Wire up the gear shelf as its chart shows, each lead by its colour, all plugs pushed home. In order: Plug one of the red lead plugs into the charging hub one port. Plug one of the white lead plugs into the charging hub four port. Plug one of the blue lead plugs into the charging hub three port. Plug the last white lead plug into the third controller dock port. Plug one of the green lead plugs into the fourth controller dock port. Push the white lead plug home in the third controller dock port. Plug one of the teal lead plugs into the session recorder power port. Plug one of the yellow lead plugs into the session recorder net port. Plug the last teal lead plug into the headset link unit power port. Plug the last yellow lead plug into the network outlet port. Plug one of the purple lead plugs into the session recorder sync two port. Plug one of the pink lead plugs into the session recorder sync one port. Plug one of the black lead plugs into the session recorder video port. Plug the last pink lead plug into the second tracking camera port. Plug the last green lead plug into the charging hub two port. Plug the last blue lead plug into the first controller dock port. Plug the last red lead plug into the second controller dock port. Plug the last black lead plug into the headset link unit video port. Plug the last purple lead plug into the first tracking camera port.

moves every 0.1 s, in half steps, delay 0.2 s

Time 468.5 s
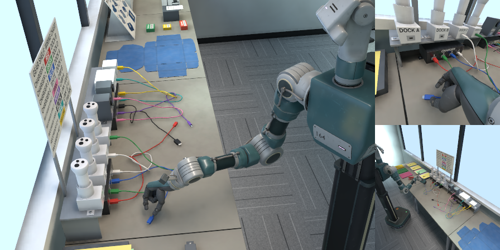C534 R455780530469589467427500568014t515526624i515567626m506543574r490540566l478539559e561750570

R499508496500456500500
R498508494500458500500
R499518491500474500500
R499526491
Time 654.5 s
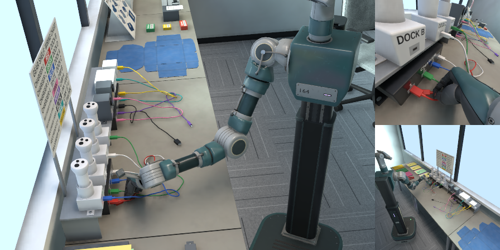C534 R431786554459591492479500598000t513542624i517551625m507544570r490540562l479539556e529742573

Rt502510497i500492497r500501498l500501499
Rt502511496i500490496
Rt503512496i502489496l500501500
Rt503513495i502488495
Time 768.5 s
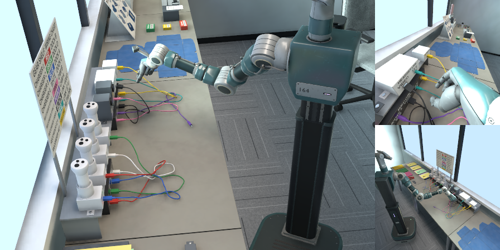C534 R434749714451587497493500600013t515527624i515567625m507543574r490541566l479539559e534726657

hold
R499498496
hold
hold
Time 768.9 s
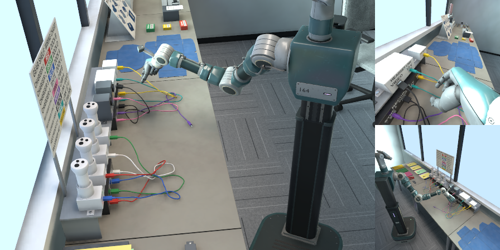C534 R438749714451587497493500600014t515527624i515567625m507543574r490541566l479539559e539728658

Rt500496501i499506501
Rt500484502i499516502
Rt500475502i499527501
Rt501468498i500528498
Rt500476497i501522497
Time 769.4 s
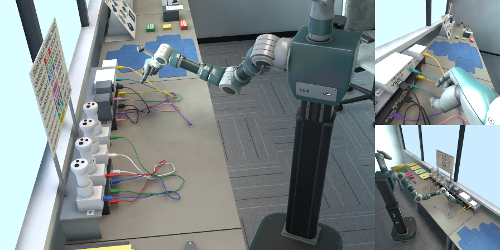C534 R438749714451587497493500600022t515522625i514574626m507543574r490541566l479539559e539728658

Rt500485497i501513497
hold
hold
R496500498t500506501i500497501
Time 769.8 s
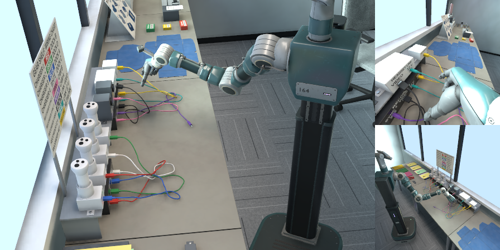C534 R438749714451587497493500600069t515490624i515604624m507543574r490541566l479539559e539728658

R491500497t500512501i500492502
R487502494t500515500i500489501
R488502496t500512496i500488501
R489500498t500511490i500488494
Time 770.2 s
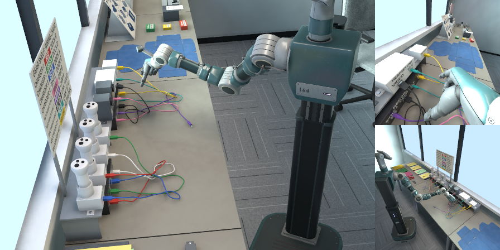C534 R437749714451587497493500600064t515494624i515603625m507543574r490541566l479539559e538728658

R489500498t501512483i500488487
R489500495t501509486i501488483
R489502495t501511491i501490488
R488502496t501511497i502490494
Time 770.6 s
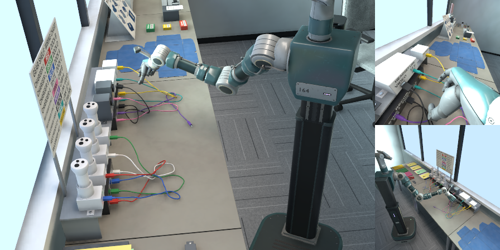C534 R434750714451587497493500600038t516511615i515585620m507543574r490541566l479539559e536727657

R488500496t501511499i501490498
R488500496i501495500
R489500498i500495500
R489500498t499494500i500499500
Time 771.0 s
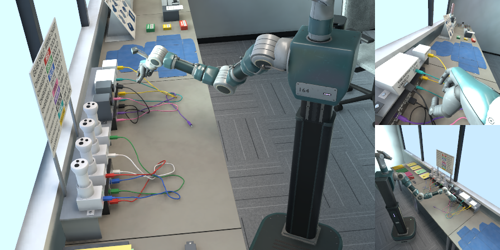C534 R432751714451587497493500600018t517524606i517571607m507543574r490541566l479539559e533726657

R488500496t499497500i500495499m500500498r500500498l500500498
R488500496t500499500i500498500m499500500r500499500l500499500
R489500498t501503500m500500501
R491500497t501500500m500500501r500500501l500500501
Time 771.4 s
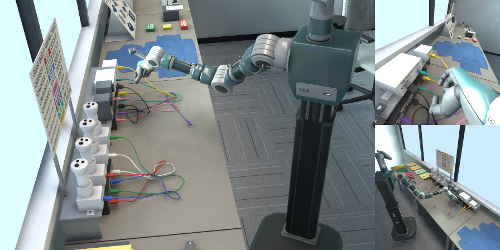C534 R429751714451587497493500600017t517524606i517567607m507543574r490541566l479539559e531725657

R489498495t500502499i500497499m500500499r500501499l500501500
R478500496t499500500i500499500m500501500r500501500
R465504494t500503499i500498499m500500499r500500499
R469504494t500501501i500502501m500500501r500500501l500500501
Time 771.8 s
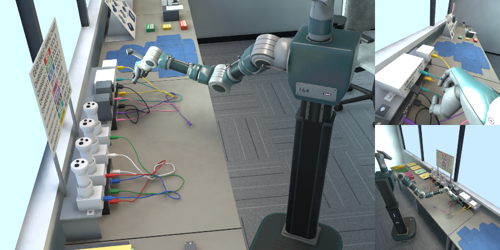C534 R426751713451587497493500600014t517526606i517565607m506543574r490540566l479539559e528724656

R485500496
R498498497
hold
hold
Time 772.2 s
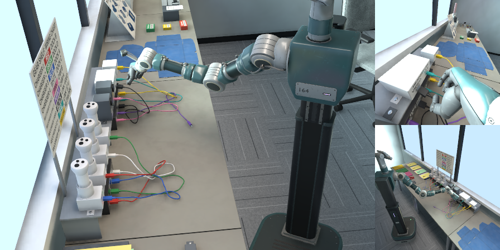C534 R420752713451587497493500600012t517528606i518566608m506543574r490541566l479539559e523721655

hold
R495508489
R488518482
R483526485
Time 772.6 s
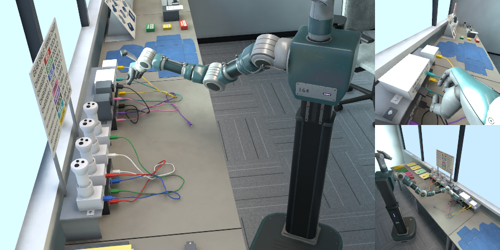C534 R420753713451587497493500600012t517528607i518566608m506543574r490541566l478539560e523721655

R484528491
R492520496
R501512497
hold
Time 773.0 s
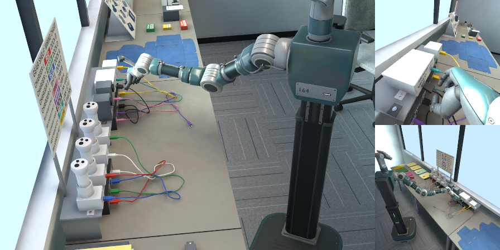C534 R417759711451587497493500600012t517528607i518566608m506543574r490541566l478539560e520721653

hold
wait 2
R502498499t500505500i500495500
R500498500
Ri500495500
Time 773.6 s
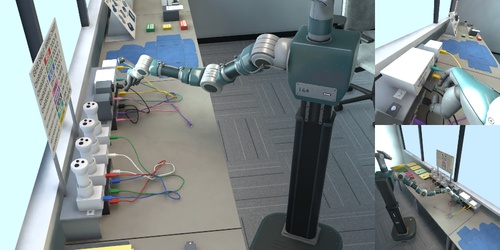C534 R417760711451587497493500600012t517528607i518566608m506543574r490541566l478539560e520721653

Ri501494500
R501498502i501494500
R501496504t501502500i501494500
R501496504t500503500i500494500
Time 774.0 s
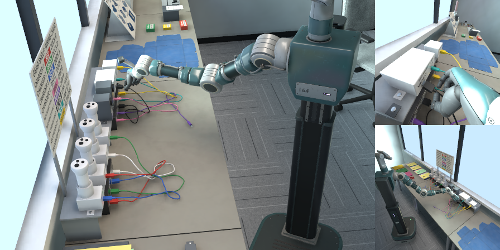C534 R416760711451587497493500600004t517533607i518559608m506543574r490541566l478539560e519721653

R499496503t500504499i500494499
R491494501501500502500t500504499
R482494495t500500499i500498499
R474494491501498502500t501505496i501494496m500500498r500500498l500500498
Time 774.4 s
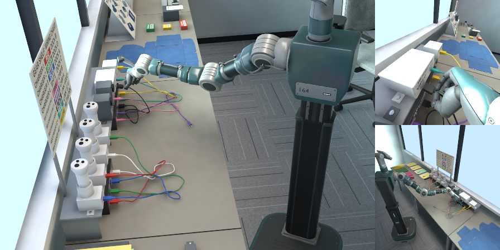C534 R416759713451587497493500600000t517535607i519552608m506543574r490541566l478539560e518720653

R468492488t502511493i503490493m500500497r500500497
R462490487501496504500t502514491i503487491m500500497l501500497
R458488485t502514492m500500497r500500497
R464490486t502515492i503486491m500500497r500500497l501501498
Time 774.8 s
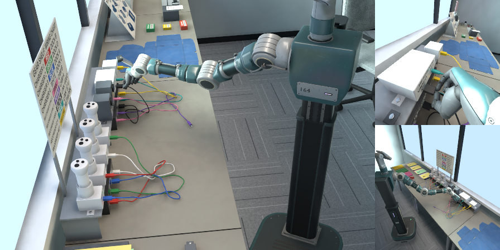C534 R414759713450587497493500600000t517535606i519552607m506543572r490541564l478539558e515717653

R465492487m500500497l501500498
Rm500500497r500500497l500500498
hold
R469494487i503486493m500500498l500500498
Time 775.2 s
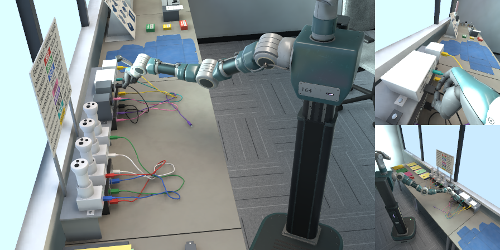C534 R414759713450587497493500600000t517535605i519553606m507544568r490541561l479540555e513716652

R487496494501500502500t502510495i502492496m500500501r499500500l501500500
R504496502500500500500t501500500i499504500m500501503r500500502l500500503
R506498501t500493501i498513501m500500504r500500506
R506496498t500491502i498515502
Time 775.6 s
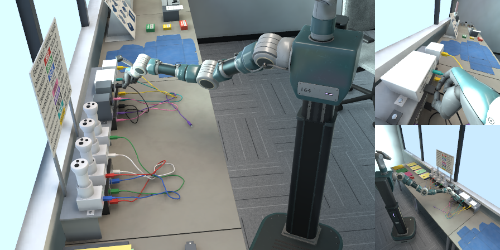C534 R414759713449586497493499600000t517535606i519553606m507543567r490540560l479540554e514717652

R517480496500498500500t501489503i498515503m500500502r500500504l500500502
R533470495500494500500t501493501i498510502m500500502l500500502
R562470488501478497500t501499500i500501501m500500504e568528527
R581476477501462497500t500502499i500498500e596532532
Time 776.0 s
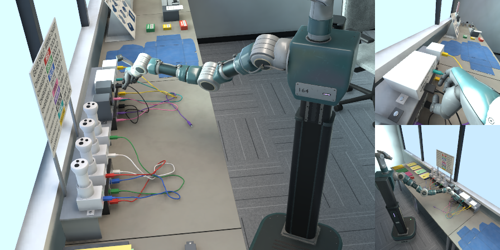C534 R415757712450586496491500600015t517526607i517568607m507544571r490540565l478540558e517719653

R585492472501454497500l500499501e600526532
R577508468501450497500i500498500
R570516465501446497500
R567520463500446500500
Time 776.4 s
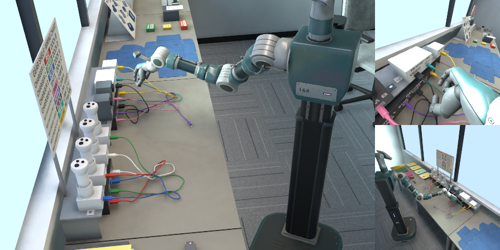C534 R432754708455588483465500594014t517527606i517568608m507544574r490540566l478539559e536725659

R568522464500446500500l501500500
R568524464502446499500
R565524464502446499500
R565524464502446499500
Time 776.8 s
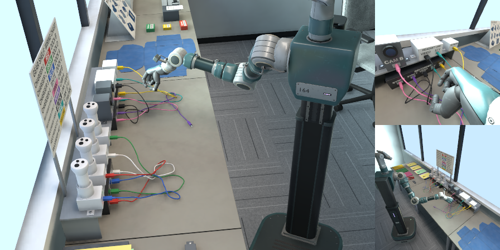C534 R447758701465588468432500573013t517528606i517567608m507544574r490540566l479539560e554727663

R564524462502446499500
R564524462502446499500
R563526461502448499500
R564526462502448499500
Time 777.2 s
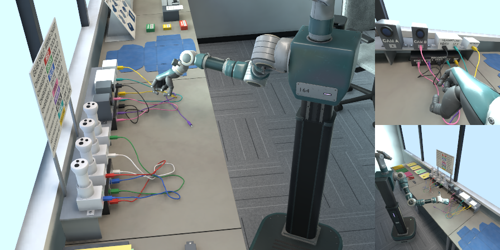C534 R461764693481589459409500542013t517528606i517567608m507544574r490540566l479539560e565725665

R563524461502446499500
R563524461502446499500
R560526460502446499500
R559532463502448499500
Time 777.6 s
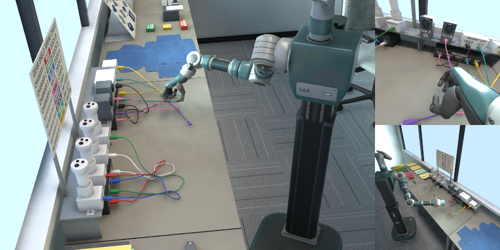C534 R475769685498590456400500504013t517528606i517567608m507544574r490540566l479539560e570725665

R553540467503456501500
R542546472503464501500
R525542481502478499500
R511532491500490500500
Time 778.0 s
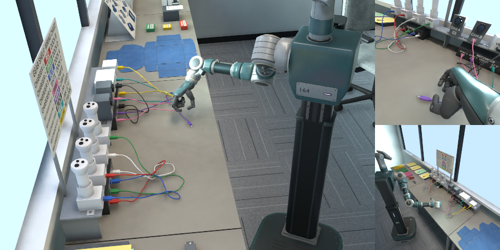C534 R488777678513591460405500469013t517527606i517567608m507544574r490540566l479539560e572725665

R504520495500496500500
R501510497
hold
hold
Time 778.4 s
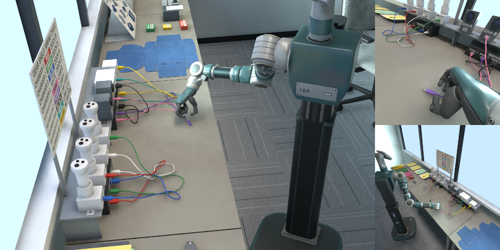C534 R490783676516591461408500461013t517528606i517567608m507544574r490540566l479539560e571726664

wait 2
R502506492500498500500
R503516486502496499500
R504526485
R504528488500498500500
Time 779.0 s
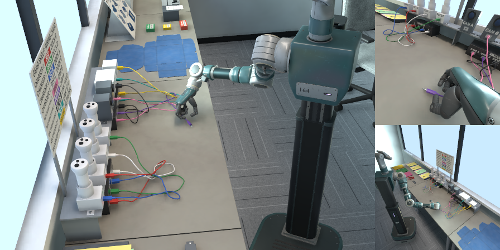C534 R490785676517591461408500461013t517527606i517567608m507544574r490540566l479539560e571726664

R503524491
R503516493
R502508496
hold
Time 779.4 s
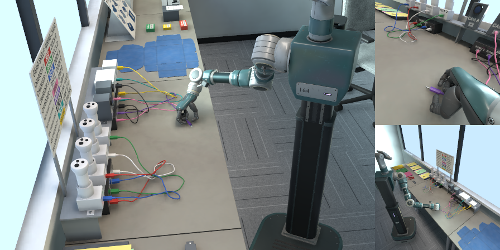C534 R491790674518591462409501459013t517528606i517567608m507544574r490540566l479539560e570728662

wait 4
R499500498
hold
hold
hold
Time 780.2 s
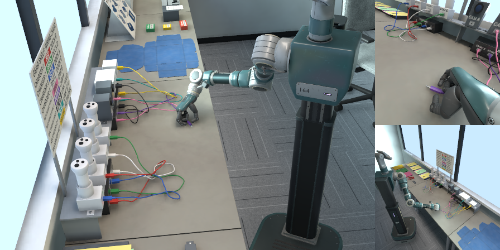C534 R490791674518591462409501459013t517528606i517567608m507544574r490540566l479539560e569729662

R501500497t500505500i501495500
R499502498
R499504498i501495500
Ri500495500
Ri500495500
Rt499502500i500495500
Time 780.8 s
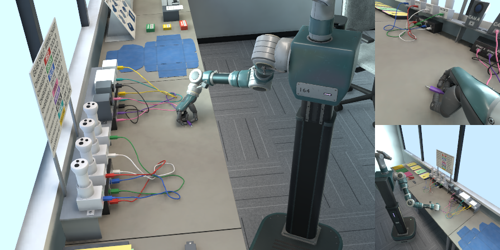C534 R490791674518591462409501459006t518531606i518562608m507544574r490540566l479539560e569729662

Rt499503500i500495500
R503500498t499504500i500495500
R503490498t500505497i501495497m500500499r500500499l500500499
R503476498t501512493i502489492m500500497r500500497l500500498
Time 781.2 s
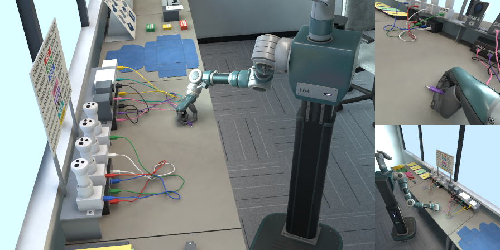C534 R490791674517591462409500459002t518533606i518557608m507544574r490540566l479539560e569729662

R501450497t502514491i503487490l501500497
R502434496t501510495i501491495m500500497r500500497
R502448496t501506497i499494497m500500497r500500497l501501497
R502472499m500500497
